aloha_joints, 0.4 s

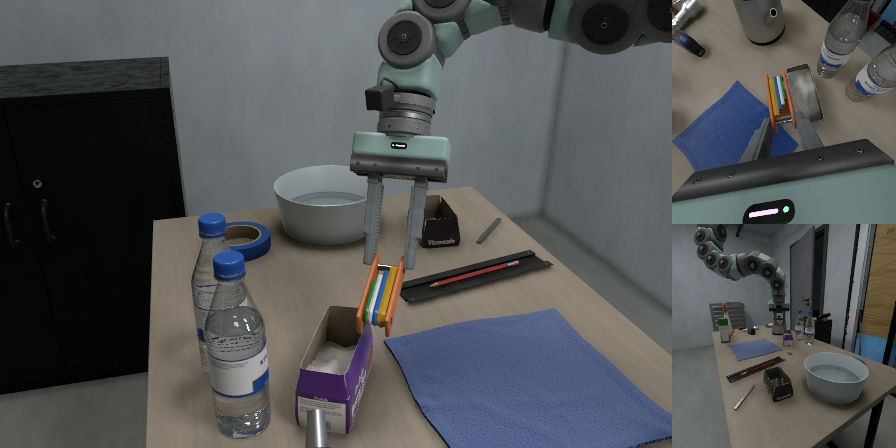R joints -42 -4 9 28 47 -35 84, 214 252 925, -41 23 -88, 49 87 0, 36. Torso joints 584. Base. Camera -414 472 1284, 88 -22 -43, -24 -97 -1
[-0.733, -0.063, 0.163, 0.483, 0.820, -0.603, 1.460, 0.32, 0.584, 0.000, 0.000, 0.000]

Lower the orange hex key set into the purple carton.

[-0.960, -0.058, 0.134, 0.506, 0.582, -0.607, 1.673, 0.00, 0.584, 0.000, 0.000, 0.000]
